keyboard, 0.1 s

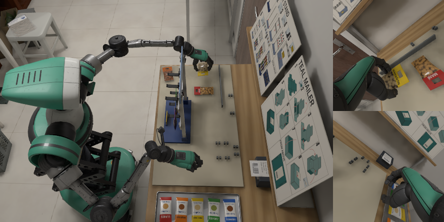R 23 1139 513, 25 97 -1, 97 -25 -6, 30, tips 15 24 125, 23 69 125, 7 69 125, -10 40 66, -21 39 59. L 121 1192 1120, 16 99 -1, -99 16 5, 51, tips 15 -10 124, 23 -76 125, 6 -77 126, -10 -41 58, -21 -40 53. Base. Camera 2079, -6 82 57, 100 7 0

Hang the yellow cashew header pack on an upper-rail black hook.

R> x1 L> a11 r8 w2 k1 q2 l3 x15 ring 0 -1 -1
